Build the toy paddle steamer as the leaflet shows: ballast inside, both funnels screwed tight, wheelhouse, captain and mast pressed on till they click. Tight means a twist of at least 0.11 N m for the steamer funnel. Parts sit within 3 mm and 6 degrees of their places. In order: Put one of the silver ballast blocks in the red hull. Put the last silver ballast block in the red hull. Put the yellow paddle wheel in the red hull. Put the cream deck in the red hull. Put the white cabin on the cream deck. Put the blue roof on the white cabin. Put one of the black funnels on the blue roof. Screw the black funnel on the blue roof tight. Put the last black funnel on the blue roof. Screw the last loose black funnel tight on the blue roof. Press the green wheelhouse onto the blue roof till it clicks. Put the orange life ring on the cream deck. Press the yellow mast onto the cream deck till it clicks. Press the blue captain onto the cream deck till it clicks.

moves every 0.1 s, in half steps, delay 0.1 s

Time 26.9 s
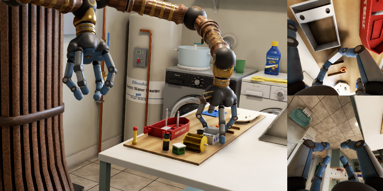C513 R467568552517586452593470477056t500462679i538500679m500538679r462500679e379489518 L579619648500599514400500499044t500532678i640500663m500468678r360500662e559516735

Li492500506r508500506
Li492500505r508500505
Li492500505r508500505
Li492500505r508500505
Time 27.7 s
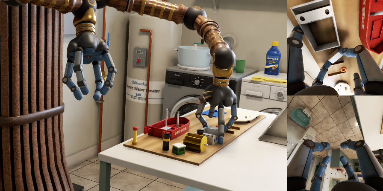C513 R467568552517586452593469477056t500462679i538500679m500538679r462500679e379489518 L579618648500599513400500499044t500532678i625500673m500468678r379500675e560516736

L497450501500502500500i495500502r503500501e505468498
L495430502500506500500i497500501r503500501
L482426505500524500500i497500501
L465438510497554501500e502464525
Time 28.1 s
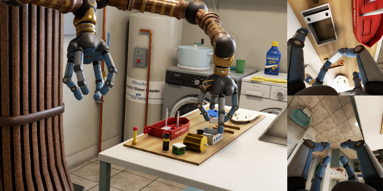C513 R467568552517586452593470477056t500462679i538500679m500538679r462500679e379489518 L578606648501599513400501503044t500532678i617500676m500468678r384500677e560510738

L452454514495576502500e501462527
L448464514496582500500
L450472515498582499500
L449476512498582499500e498476519
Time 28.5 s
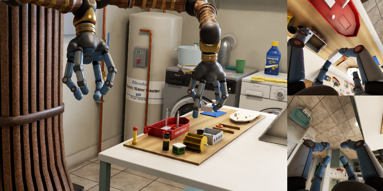C513 R467568552517586452593469477056t500462679i538500679m500538679r462500679e379489518 L568597650508599508418502557044t500532678i616500677m500468678r384500677e561501745

L449480512501580498500e499470522
R499498502 L448482514502580496500e498470514
L448482514502582495500
L448486514503582493500
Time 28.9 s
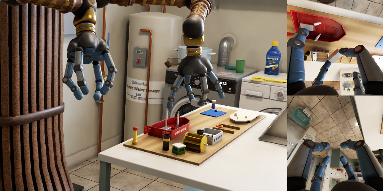C513 R467568552517586452593470477056t500462679i538500679m500538679r462500679e379489518 L559593652513599502460503592044t500532678i616500677m500468678r384500677e560494750

L450492513506576492500e498474504
L455494513506570492500e498470499
L460496511506560492500e499476502
L465500509505550494500e500480496
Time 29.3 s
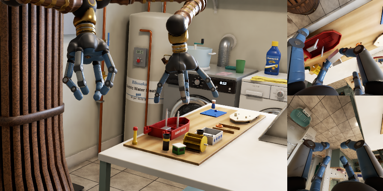C513 R467568552517586452593470477056t500462679i538500679m500538679r462500679e379489518 L547591655520598496525499597044t500532678i616500677m500468678r384500677e559488752

L473508507504540495500
L481514507504528495500
L489514506502516496500
L495506502
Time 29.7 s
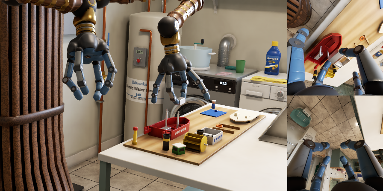C513 R467568552517586452593470477056t500462679i538500679m500538679r462500679e379489518 L542593656522597493549495587044t500532678i616500677m500468678r384500677e559485751

hold
hold
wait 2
L496516500500502500500
L493538497498502499500
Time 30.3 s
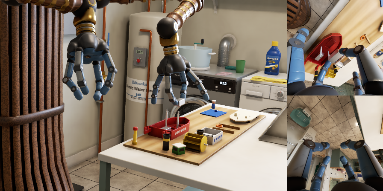C513 R467568552517586452593469477056t500462679i538500679m500538679r462500679e379489518 L542594656523597493551494586044t500532678i616500677m500468678r384500677e559486751

L495554498
L497562501e504542486
L499560502
L499550502
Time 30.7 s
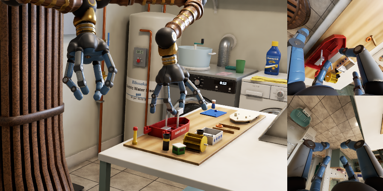C513 R467568552517586452593470477056t500462679i538500679m500538679r462500679e379489518 L541603655523597492552495585044t500532678i616500677m500468678r384500677e560494749

L497536503
L497524503
L499510502
L499502502
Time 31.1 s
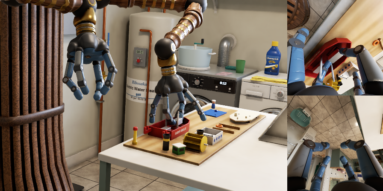C513 R467568552517586452593469477056t500462679i538500679m500538679r462500679e379489518 L541614655523597492552495585044t500532678i616500677m500468678r384500677e560501748

hold
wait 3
L499500502
L499504502
L499506502
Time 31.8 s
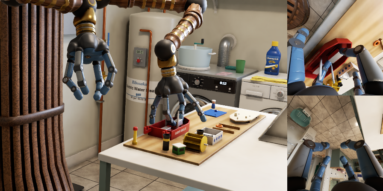C513 R467568552517586452593470477056t500462679i538500679m500538679r462500679e379489518 L541615655523597492552495585044t500532678i616500677m500468678r384500677e560501748

hold
L497500501
hold
L495500502
